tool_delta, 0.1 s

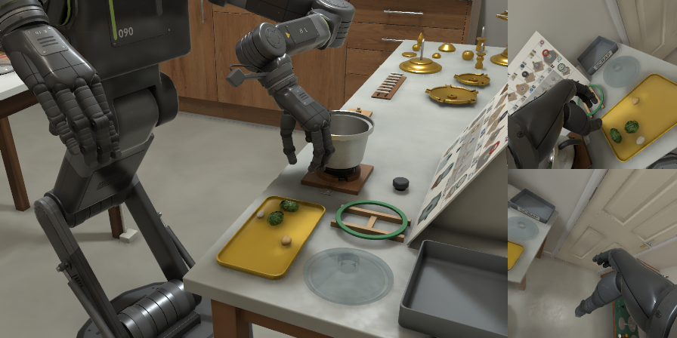R -219 265 613, 0 100 0, 76 0 -65, 96, tips 15 -12 123, 21 106 124, 4 106 125, -13 107 122, -28 104 102. L 80 450 908, 0 100 0, -81 -1 58, 31, tips 15 -24 125, 24 -70 125, 7 -70 126, -10 -40 66, -21 -40 59. Base. Camera 584, -1 46 89, 100 3 0

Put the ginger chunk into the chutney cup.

R500500500500500500500 L545493525501500500501t500500500i500500500m500500500r500500500l499500499 B500500500
